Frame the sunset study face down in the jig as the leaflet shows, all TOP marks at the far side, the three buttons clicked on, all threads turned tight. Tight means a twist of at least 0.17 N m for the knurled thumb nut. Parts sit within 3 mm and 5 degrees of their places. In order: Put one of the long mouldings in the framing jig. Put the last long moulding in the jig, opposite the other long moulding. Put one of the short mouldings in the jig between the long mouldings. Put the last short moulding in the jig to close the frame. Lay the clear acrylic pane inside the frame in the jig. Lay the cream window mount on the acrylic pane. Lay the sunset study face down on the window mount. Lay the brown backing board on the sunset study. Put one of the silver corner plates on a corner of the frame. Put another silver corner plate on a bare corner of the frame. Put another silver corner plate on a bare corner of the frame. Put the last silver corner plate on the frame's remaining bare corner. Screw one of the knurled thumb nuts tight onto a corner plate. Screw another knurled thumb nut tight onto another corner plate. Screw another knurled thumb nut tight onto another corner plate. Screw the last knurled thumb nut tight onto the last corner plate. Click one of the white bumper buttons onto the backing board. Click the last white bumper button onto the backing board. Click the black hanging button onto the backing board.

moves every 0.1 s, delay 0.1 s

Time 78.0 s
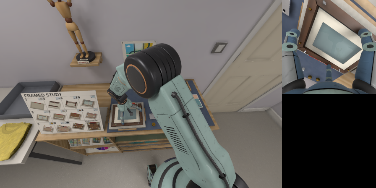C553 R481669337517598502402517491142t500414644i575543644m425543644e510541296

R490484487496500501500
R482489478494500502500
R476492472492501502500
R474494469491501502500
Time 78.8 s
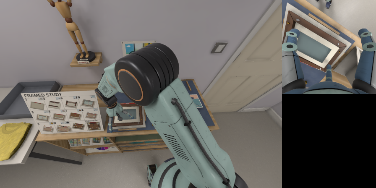C553 R466662318512598486401511490142t500414644i575543644m425543644e506538290

R498514499
R500512501
R500507500
hold
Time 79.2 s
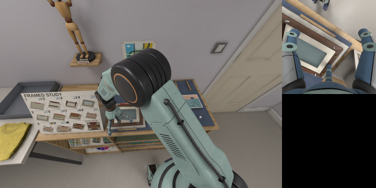C553 R465667317512598483401510490142t500414644i575543644m425543644e503541291

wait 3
R500501500
hold
hold
R502501501m501501501
R504500501
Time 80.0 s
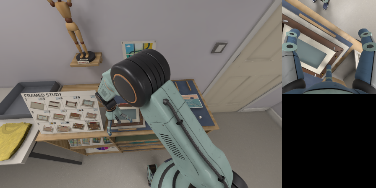C553 R465668317511598483401510490142t500414644i575543644m425543644e503541291

R505500500
R504500500
R503500500m501499500
hold
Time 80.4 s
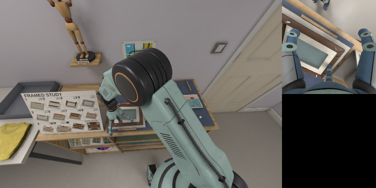C553 R466668317511598483401510490142t500414644i575543644m425545644e504541291

Rm501498500
hold
hold
R499496500m500499500
R499491500
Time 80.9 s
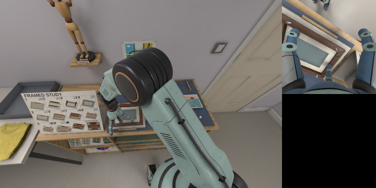C553 R467668317511598483401510490142t500414644i575543644m426543644e504540292

R499488500
R499490501m499501500
R500494501500500499500
R500498500
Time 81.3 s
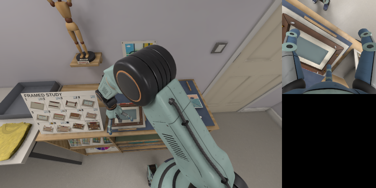C553 R466663317511598483401510490142t500414644i575543644m426543644e505538290

hold
hold
R508500503501505500500t500498499i501501499m499500499
R517500506502511499500
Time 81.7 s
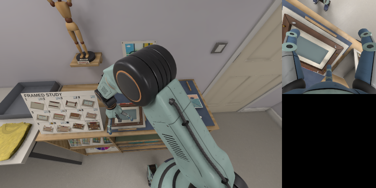C553 R466663317512598483401511490142t500414644i575543644m425544644e505538290

R529500511503519497500
R539499516505527496500
R550499520506535496500
R558499522506540496500
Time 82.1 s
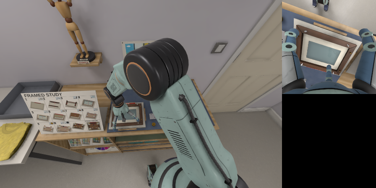C553 R478663322511598485403514519142t500412643i576544643m424543643e512535292

R561499523506542495500
R561499523506542495500
R561499524506543495500
R561499524506543496500
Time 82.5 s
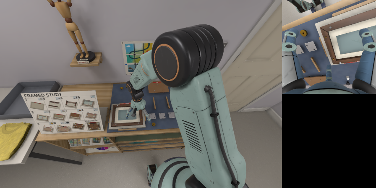C553 R504662332508599487434515573142t500412643i576544643m424544643e527530296

R561499523506542496500
R561499524506542496500
R561499524505543497500
R561499524505543498500
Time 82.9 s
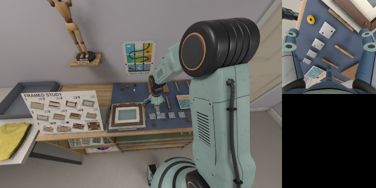C553 R531662343506599491493509599142t500412643i576544643m424544643e541529299

R561500524504543498500
R561500524504543498500
R561499524504543498500
R560499524504542499500
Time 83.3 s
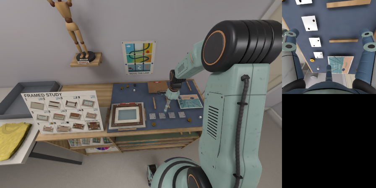C553 R562662354502600495563502577142t500412643i576544643m424544643e559531304

R558500523503540499500
R555500522503539500500
R546502519503532500500
R535506514502525500500
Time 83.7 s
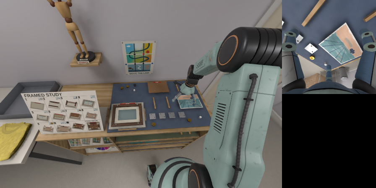C553 R584662363500600498594501533142t500412643i576544643m424544643e569535306

R521511508501515499500
R509514504501506499500
R502510502
R500503500500500500500
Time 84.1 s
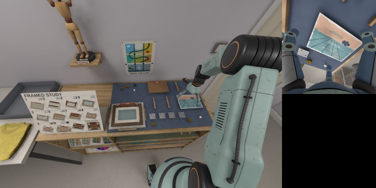C553 R594666367500600500600500509142t500412643i576544643m424544643e575541310

hold
R500500500
R500501500
R501506499
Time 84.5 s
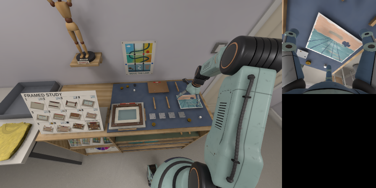C553 R594667368500600500600500508142t500412643i576544643m424544643e576541310

R502511497
R503517497
R504521497
R503519498
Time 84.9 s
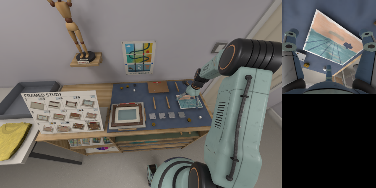C553 R596672367500600500600500508142t500412643i576544643m424544643e577544312

R501513499
R500506500
R499502500
R499500500500501500500
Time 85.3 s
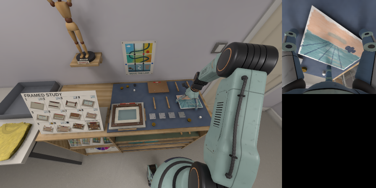C553 R596677366500600500600500509142t500412643i576544643m424544643e578547314

Rt500507503i496498503m504498503
Ri490494503m510495503
hold
Ri498499502m503499502
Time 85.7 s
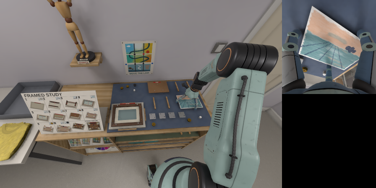C553 R596677366500600500600500508142t500418646i571541646m429541646e578547314

Ri499500501m501500501
Rt500501500
Rt500503500i498500501
Rt500502501i495498502m505498502
Rt500505502i490495504m510495504
Rt500506502i488494504m512494504
hold
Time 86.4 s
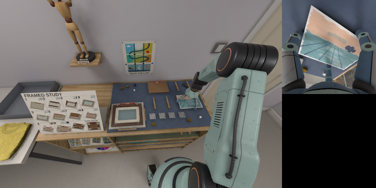C553 R596677366500600500600500508142t500422647i571539647m430539646e578547314

hold
R500493500
R500483500
R500473500
R500467500
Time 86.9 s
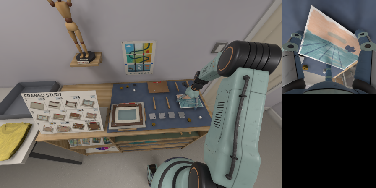C553 R596674366500600500600500508142t500423648i570539647m430539647e577545312

R500471500
R500481500
R500491500
hold
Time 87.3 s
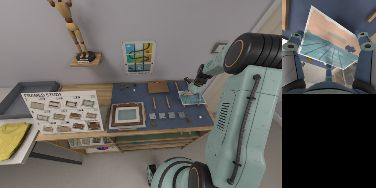C553 R596662366500600500600500508142t500423648i570539647m430539647e576538308

hold
Ri488497504m511496504
B500503500
B500507500
B500513500
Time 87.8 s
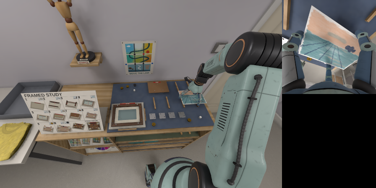C553 R596662366500600500600500508142t500423648i570539647m430539647e575538307

B500518501
B500522501
Ri489495503m512497503 B500526501
B499529501
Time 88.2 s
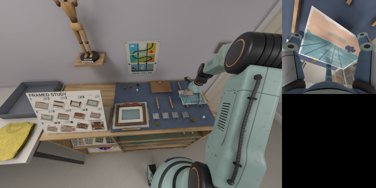C553 R596661366500600500600500508142t500423648i570540647m430539647e575538307

B499532501
B500534501
B500536501
R500500501 B500537501
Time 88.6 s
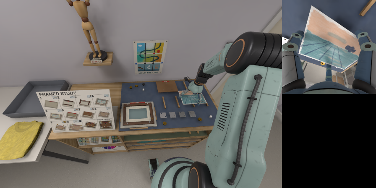C553 R596661366500600500600500508142t500423648i570539647m430539647e575538307

B500536501
Ri488497503 B500535501
B499533501
B499531501
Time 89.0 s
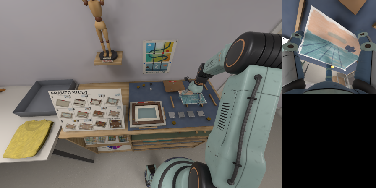C553 R596661366500600500600500508142t500423648i570539646m430539647e574538307

B500528501
B500524501
B500520500
B500516500
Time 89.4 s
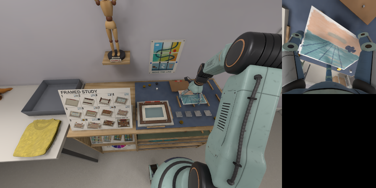C553 R596661366500600500600500508142t500423648i570539646m430540647e576538307

B500511500
B500506500
hold
hold
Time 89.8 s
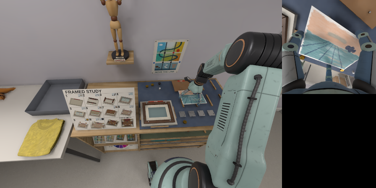C553 R596661366500600500600500508142t500423648i570539646m430540647e576538307

hold
hold
hold
R496500498500491500500
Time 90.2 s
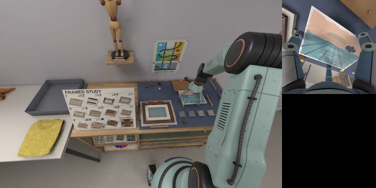C553 R596661366500600500600500508142t500423648i570539646m430540647e576538307

R491500495500481500500
R486499492500471500500
R483499490500465500500
R482499490500462500500
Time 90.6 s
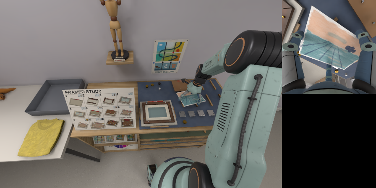C553 R592661364500600500594500534142t500423648i570539646m430540647e574536306

R482499490500461501500
R483499490500462501500
R483499490500462500500
R481499489500461500500
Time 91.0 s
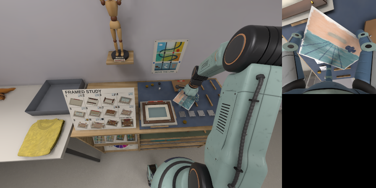C553 R584661359500600500554500584142t500423648i570539646m430540647e569532303

R482499490500461501500
R482499490500462501500
R482499490500462500500t500503501i487497504m512497503
R482499490500461500500
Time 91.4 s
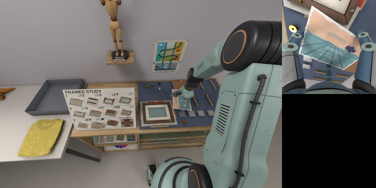C553 R576661355500600500505500600142t500423648i570539646m430540647e566530302

R482500489500461500500
R482499490500462501500
R482499490500462501500i488496504
R482499490500462500500
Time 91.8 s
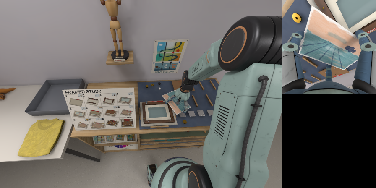C553 R568660351500600500448500585142t500423648i570540646m430540646e562527299

R482499490500461500500
R482499490500461500500
R483500490500462500500t500502501
R483506490500464501500
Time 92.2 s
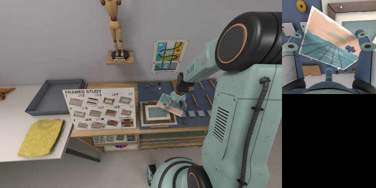C553 R559660346500600500406500535142t500423648i570540647m430540646e557525297

R485513492500468501500
R490518494500479500500
R496519497500490500500
R499516499
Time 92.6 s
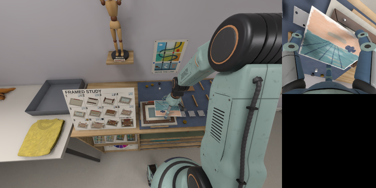C553 R554665342500600500400500497142t500423648i570540647m430540646e555527299

R500514500
hold
R500503500500500500500i491497503m509498503
R500500500t500501500i497499501m503499501
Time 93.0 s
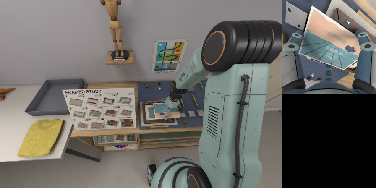C553 R554671342500600500400500494142t500423648i570540647m430540646e555530303

Rt500499500i501501500m499501500
Rt500496499i503502499m497502499
Rt500494498i504503498m496502498
Rt500496498i503502498
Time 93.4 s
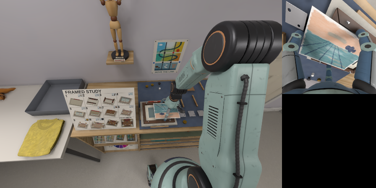C553 R554671342500600500400500494142t500421648i572541646m428541646e555530303

Rt500496498i502501499m498502499
hold
Rt500498499
Rt500498499
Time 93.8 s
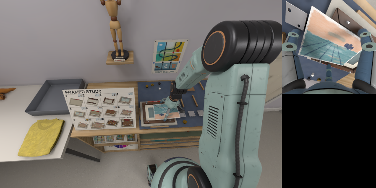C553 R554671342500600500400500494142t500415645i575542645m425543644e555530303

hold
hold
Ri500501500
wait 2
R501499500500500501500t500504502i494497502m504498502
R502498500500500504500t500508503i490494504m509495504
R503496500500500507500t500506502i495497502m505497502
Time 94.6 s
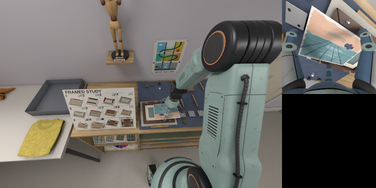C553 R554671342499600500400499494142t500415645i574543645m426543645e555530303

R505495500499500509500t500502501i498499501m503498501
R506495500499499511500t500504502i495497502m505497502
R507496501499500512500t500506500i497498500m504498500
R507496501500500513500t500509499i498499499
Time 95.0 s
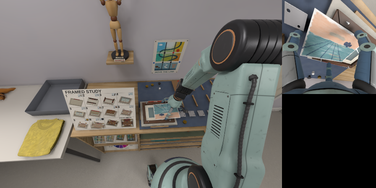C553 R556669342486599499401486494141t500420647i568539648m432539647e560530302

R507496501500500514500t500509499i495497499m506497499
R507496501500500513500t500503500i501500500m499500500
R507497501500500511500i495497501m505497501
R506498501499500509500t500504499i493496499m507496499
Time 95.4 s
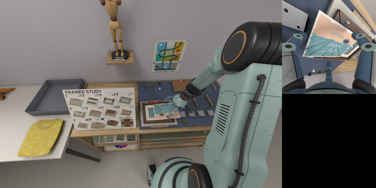C553 R558667343468595498406467494126t500431647i563536647m438536647e568531303

R506499501499500509500t500499500i498499500m502499500
R506499500499500509500t500504501i495497501m505497501
R506499500500500508500t500506500i495497499m505497499
R506499501500500508500t500510499i493496499m508495499
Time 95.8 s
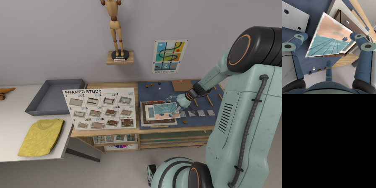C553 R561666343455589497411455495120t500431647i559534648m441534648e574534304

R506500500500500508500t500509499i493496499m507496499
R506501500500500507500t500507499i492496499m503498499
R506500501500500507500t500505500i492496500m508495500
R505501500499500507500t500506500i496498500m504498500
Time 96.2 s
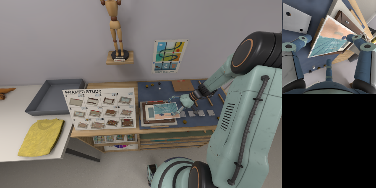C553 R563666343444583497418444495097t500444646i548528647m451529647e581539306

R505501500499500507500t500507500i496497500m509495500
R504501500500500507500t500507500i496497500m504498500
R504501501500500506500t500507500i491495500m509495500
R503502500500500505500i496498500m504497500
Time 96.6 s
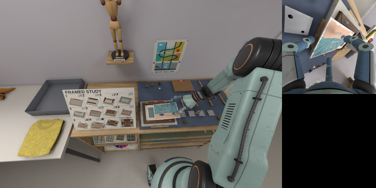C553 R565666343436577496423436495083t500451646i544525647m458524647e584542307

R503503500500500504500t500505500i496498500m504497500
R503502501500500504500t500505500i496497500m504497500
R502503500500500504500t500510500i491495500m505498500
R499503500500500503500t500505500i495497500m505498500
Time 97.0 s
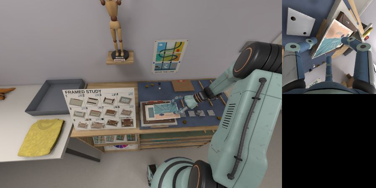C553 R566667343431573496428431495071t500457646i538522647m463521647e588545309

R497503500499500502500t500505500i495497500m505498500
R496503500499500502500t500505500i495497500m505497500
R496503500500500502500t500510500i494497500m509494500
R496503500500500502500t500505500i495497500m505497500
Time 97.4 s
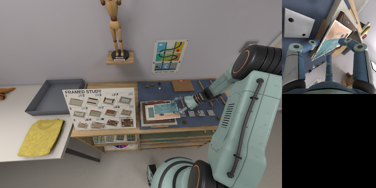C553 R565668343428570495430428496056t500464646i531518647m468519647e589548310

R497503499500500502500t500505500i495497500m508495500
R500502500500500503500t500505500i495497500m505497500
R502502500500500504500t500510500i491495500m509495500
R503500500500500505500t500505500i495497500m505497500
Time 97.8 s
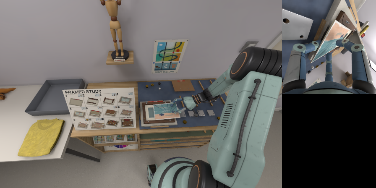C553 R564669343426567495433426496040t500472647i525514647m476514647e590550311

R505498500500500507500t500505500i495497500m505497500
R505497500500500508500t500505500i495497500m505497500
R504497501499500509500i495497500m505497500
R504496501499500509500t500505500i495497500m505497500
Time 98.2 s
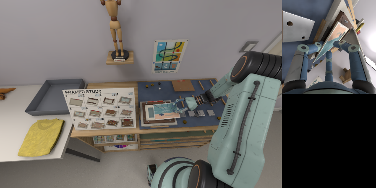C553 R565668343420560495441420496025t500480647i519511647m483510647e593554312

R504496500500500508500t500505500i495497500m505497500
R502497499500500506500t500505500i495497500m505497500
R501498500500500504500t500505500i495497500m506497500
Rt500506499i494497499m506497499
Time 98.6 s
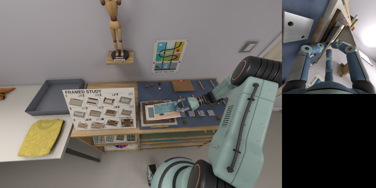C553 R567666343414550494450413497012t500486647i513507647m488507647e597558313

Rt500506499i494497499m506497499
Rt500500499i495497499m505497499
Ri495497499
R500499500t500505498i496497497m504496497
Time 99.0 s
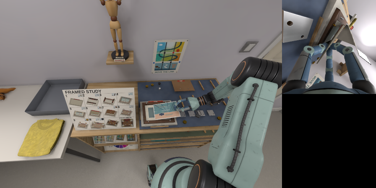C553 R567666343413549494452413497004t500488647i508505647m493505648e598559313

R499496500t500510496i492495494m508495494
R498493500t500512495i489494493m512493492
R497488500
R495484500500500499500m511493493
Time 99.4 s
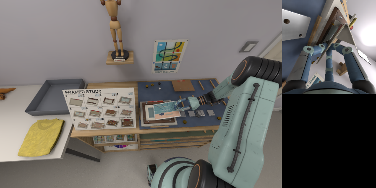C553 R566665343413548494452413497001t500489647i506504646m494504647e597558312

R494482500
R493481500500500499500
R491482500500499498500
R490483499500499497500
